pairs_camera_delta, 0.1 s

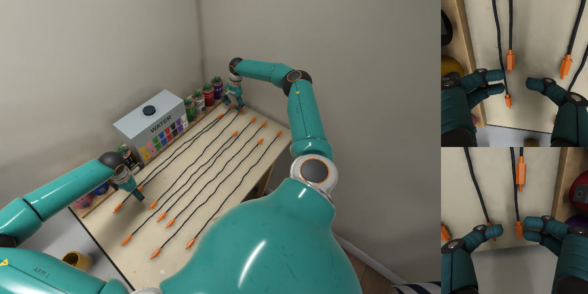R 55 -213 1082, -7 54 84, -76 -57 31, 29, tips 0 -25 130, 12 21 131, -12 21 131. L -333 173 808, -7 53 84, 76 57 -30, 29, tips 0 25 129, 12 -22 131, -12 -22 131. Base. Camera 786, -2 -59 -81

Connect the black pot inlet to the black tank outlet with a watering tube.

R: position x=+4 y=-11 z=+15 rotation rx=+1.4 ry=-1.1 rz=+0.7 grip=-9 thumb thumb_x=+0 thumb_y=+4 thumb_z=-2 index index_x=+0 index_y=-2 index_z=-1 middle middle_x=+0 middle_y=-2 middle_z=-1 | L: position x=+8 y=-13 z=+16 rotation rx=+1.4 ry=-1.2 rz=+0.8 grip=-5 thumb thumb_x=+0 thumb_y=-4 thumb_z=-2 index index_x=+0 index_y=+4 index_z=-1 middle middle_x=+0 middle_y=+4 middle_z=-1 | base forward=+0 left=+0 turn_left=+0.0
